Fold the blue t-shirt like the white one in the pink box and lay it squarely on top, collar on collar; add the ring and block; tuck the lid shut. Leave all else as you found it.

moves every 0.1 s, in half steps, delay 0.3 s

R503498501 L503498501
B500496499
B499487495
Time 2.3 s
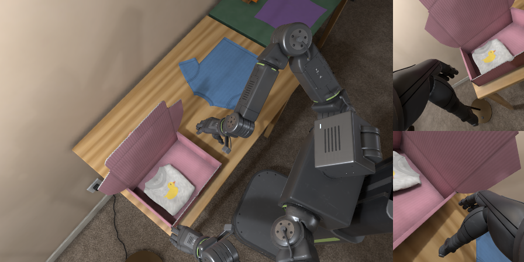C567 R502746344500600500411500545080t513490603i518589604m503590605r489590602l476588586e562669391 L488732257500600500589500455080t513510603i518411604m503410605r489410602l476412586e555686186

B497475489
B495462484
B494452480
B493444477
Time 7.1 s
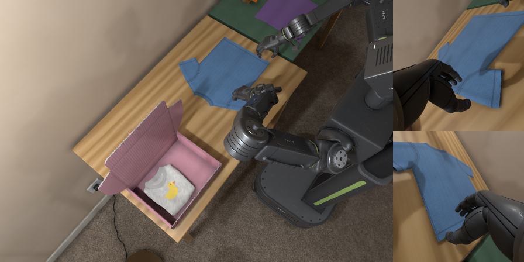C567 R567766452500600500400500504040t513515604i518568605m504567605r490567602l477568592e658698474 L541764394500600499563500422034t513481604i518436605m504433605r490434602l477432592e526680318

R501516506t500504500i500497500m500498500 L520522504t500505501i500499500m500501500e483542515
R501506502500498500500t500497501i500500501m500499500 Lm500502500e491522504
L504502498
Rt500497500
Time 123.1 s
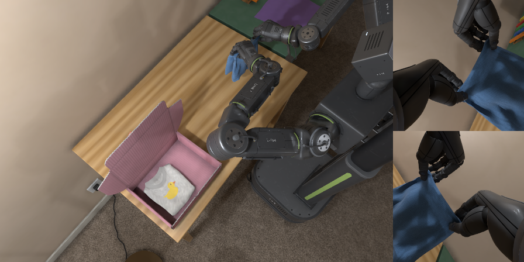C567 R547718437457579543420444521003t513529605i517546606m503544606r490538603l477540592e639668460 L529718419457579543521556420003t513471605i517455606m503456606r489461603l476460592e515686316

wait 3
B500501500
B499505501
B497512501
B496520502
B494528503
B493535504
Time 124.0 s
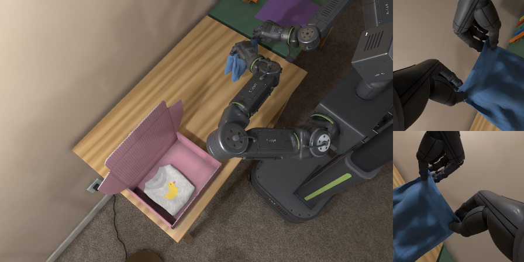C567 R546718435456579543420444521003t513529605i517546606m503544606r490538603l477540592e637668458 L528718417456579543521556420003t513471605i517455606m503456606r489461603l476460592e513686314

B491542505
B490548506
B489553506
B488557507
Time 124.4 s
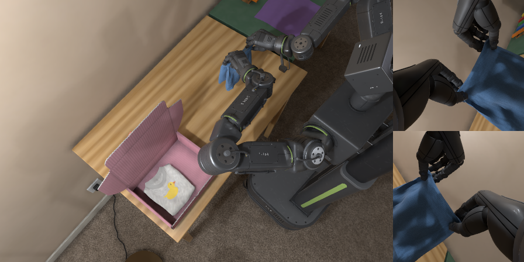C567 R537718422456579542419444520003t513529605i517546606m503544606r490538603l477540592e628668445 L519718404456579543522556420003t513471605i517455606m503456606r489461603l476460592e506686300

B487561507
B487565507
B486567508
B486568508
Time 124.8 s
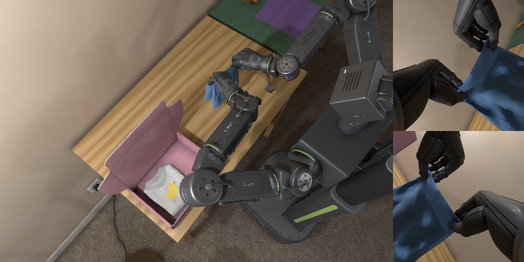C567 R520718396455579542419445518003t513529605i517546606m503544606r490538603l477540592e612668424 L502718377455579542524556420003t513471605i517455606m503456606r489461603l476460592e493686277

B486569508
B486569508
B485567508
B486565508
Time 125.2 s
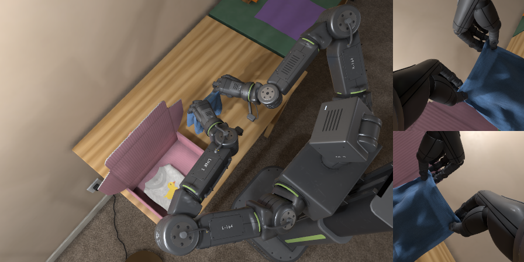C567 R504718371454579541418445516003t513529605i517546606m503544606r490538603l477540592e594668399 L487718352454579541525556421003t513471605i517455606m503456606r489461603l476460592e478686248

B487562507
B488558507
B489553506
B490548506
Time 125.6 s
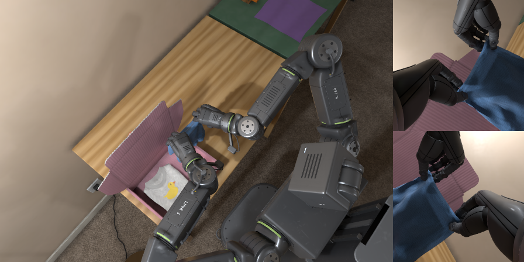C567 R488718343453579540418445514003t513529605i517546606m503544606r490538603l477540592e577668373 L471718323453579540527556422003t513471605i517455606m503456606r489461603l476460592e465686220

B491542505
B493535504
B494528503
B496521502
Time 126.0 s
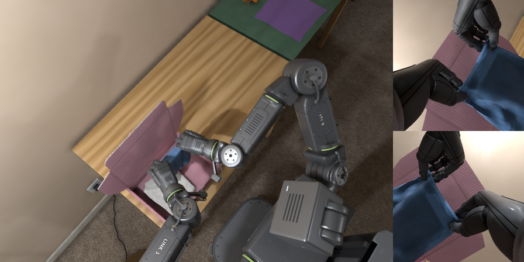C567 R475718320453579539418445513003t513529605i517546606m503544606r490538603l477540592e565668354 L459718300453579539529556422003t513471605i517455606m503456606r489461603l476460592e455686199

B497514501
hold
hold
hold
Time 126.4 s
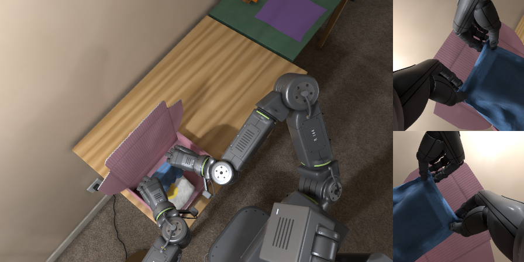C567 R471718313452579539418445512003t513529605i517546606m503544606r490538603l477540592e560668345 L455718293452579539529556422003t513471605i517455606m503456606r489461603l476460592e451686190

hold
hold
hold
hold
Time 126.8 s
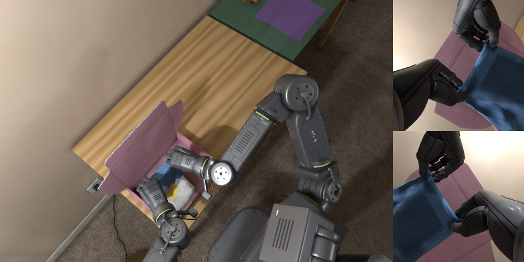C567 R471718313452579538418445512003t513529605i517546606m503544606r490538603l477540592e560668345 L455718293452579539529556422003t513471605i517455606m503456606r489461603l476460592e451686189

hold
hold
hold
hold
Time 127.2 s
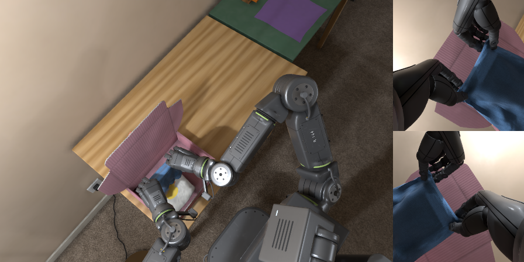C567 R471718313452579538418445512003t513529605i517546606m503544606r490538603l477540592e559668345 L455718293452579539529556422003t513471605i517455606m503456606r489461603l476460592e451686189

hold
hold
hold
hold
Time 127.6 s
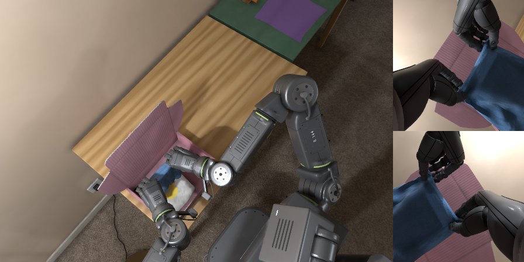C567 R471718313452579538418445512003t513529605i517546606m503544606r490538603l477540592e559668345 L455718293452579539529556422003t513471605i517455606m503456606r489461603l476460592e451686189

hold
hold
hold
R496500504501500502500 L496500504501500502500
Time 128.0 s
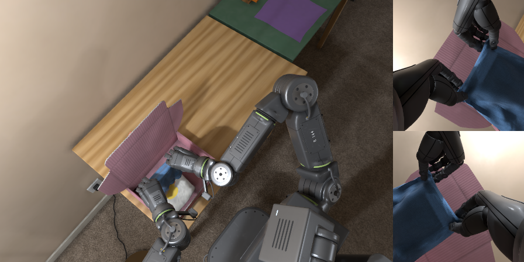C567 R471718313452579538418445512003t513529605i517546606m503544606r490538603l477540592e559668345 L455718293452579539529556422003t513471605i517455606m503456606r489461603l476460592e451686189

R489500510502500504500 L489500510
R482502518 L483502515502500504500
R479502521504498503500 L479504517502500504500
R478506522504498503500 L476506519502498504500
R475508521504498504500 L476508519503498505500
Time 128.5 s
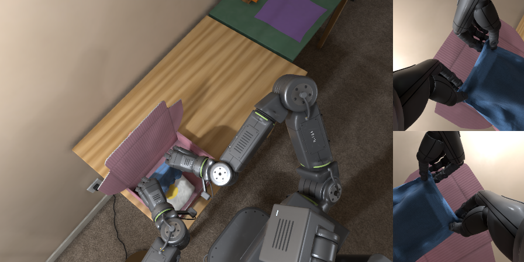C567 R469718314451578539418443512003t513529605i517546606m503544606r490538603l477540592e559669346 L453718295451578539529557423003t513471605i517455606m503456606r489461603l476460592e450687190

R475510521503498505500 L477512521
R475514521503498505500 L476514519504498504500
R477516521 L478516518
R479520520502498504500 L479520517504498503500e493510517
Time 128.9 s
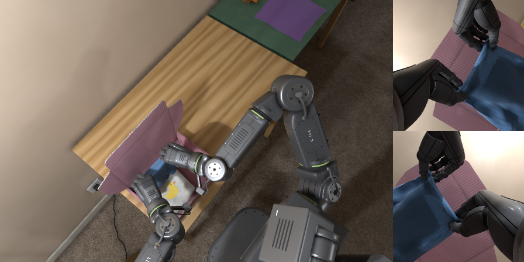C567 R465719318450577540419442510003t513529605i517546606m503544606r490538603l477540592e557671347 L449719298450577540528558423003t513471605i517455606m503456606r489461603l476460592e449688193

R482524518502498504500 L483524515502500504500
R485528514502498504500 L485528514502500504500
R487530513504500503500 L487530511502500504500
R489530510504500503500 L488530508
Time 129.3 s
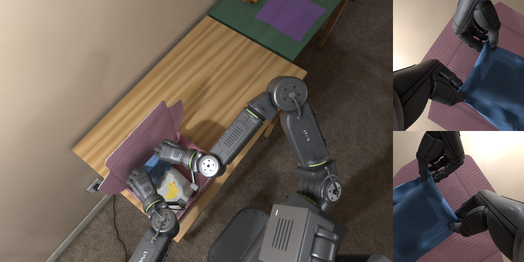C567 R460723321448575540420440508003t513529605i517546606m503544606r490538603l477540592e555675349 L444723301448575540528560425003t513471605i517455606m503456606r489461603l476460592e448690196

R493528508 L490528507502498504500
R494524505 L494524505
R497514504501500502500 L499514503501500502500
R501506502 L500506500
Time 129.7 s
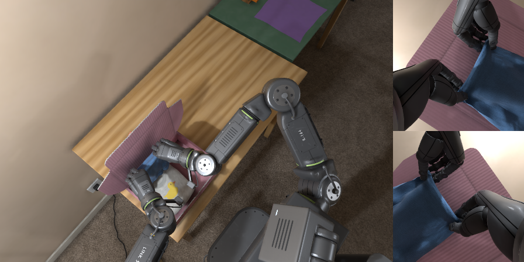C567 R457729324446574541421439507003t513529605i517546606m503544606r490538603l477540592e552679350 L441729304446574541527561426003t513471605i517455606m503456606r489461603l476460592e446694198

hold
hold
hold
hold
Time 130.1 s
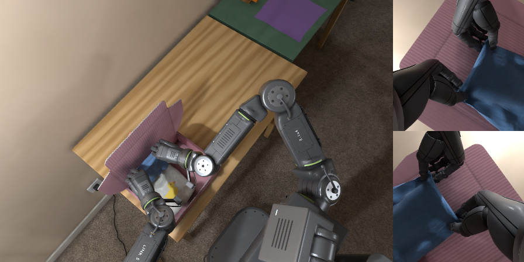C567 R456731324446573542422438507003t513529605i517546606m503544606r490538603l477540592e551681350 L441731304446573541527562426003t513471605i517455606m503456606r489461603l476460592e445695199

hold
hold
hold
hold
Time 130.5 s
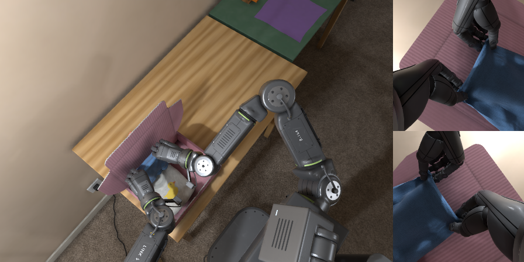C567 R456731324446573542422438507003t513529605i517546606m503544606r490538603l477540592e551681350 L441731304446573542527562426003t513471605i517455606m503456606r489461603l476460592e445695199

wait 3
R501504502 L500504500
R499510503 L499510503
R497516504 L499516503
R499518503 L499518503
R501520502 L500520500e497506508
R504522500 L502522499
R507524496497500499500 L506524495499500498500
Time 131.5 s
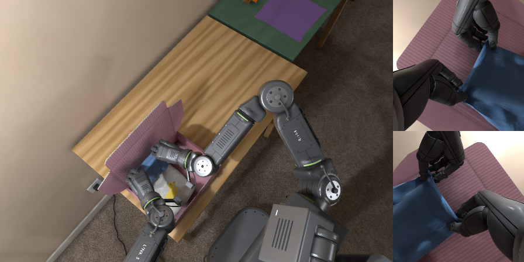C567 R456734325446573542422438507003t513529605i517546606m503544606r490538603l477540592e550682350 L440734305446573542527562426003t513471605i517455606m503456606r489461603l476460592e445697200

R513526494 L510526493
R515524490498500496500e492506497 L514524488498500496500
R519520488498500496500 L518520487496500497500
R521516485496500496500 L521516483496500496500
